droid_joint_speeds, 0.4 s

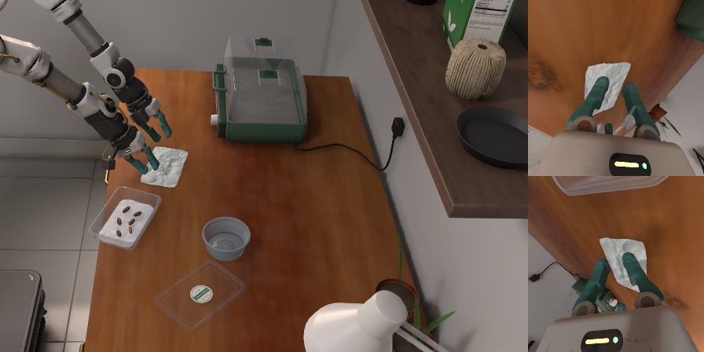R joints -42 50 -13 90 -44 18 -3, 561 55 48, 58 -6 -82, -80 18 -58, 19. L joints 29 48 30 101 -31 5 -88, 588 180 52, 54 -19 -82, 80 -18 57, 20. Torso joints 571. Camera 642 -1236 1141, 12 75 -65, 99 -8 9

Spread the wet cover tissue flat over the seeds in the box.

[0.00, 0.00, 0.00, 0.00, 0.00, 0.00, 0.00, 0.74, 0.00, 0.02, 0.00, -0.02, -0.01, 0.00, 0.00, 0.72, 0.000]
